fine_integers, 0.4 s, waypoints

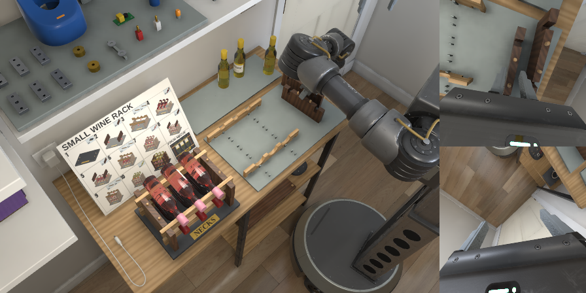R 431 -420 291, 0 0 -100, 68 74 0, 110. L 472 -49 106, 26 -2 -97, -10 -100 0, 28. Base. Camera 135 903 1216, 34 -42 -84, -78 -62 0
43079,-42041,29118,11429,29262,21,11000,47160,-4917,10633,30985,-1550,4119,2780,0,0,0

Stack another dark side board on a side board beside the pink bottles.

43102,-42023,29115,11430,29264,19,11000,47084,-4924,6494,30949,-1530,4005,2780,3,7,2
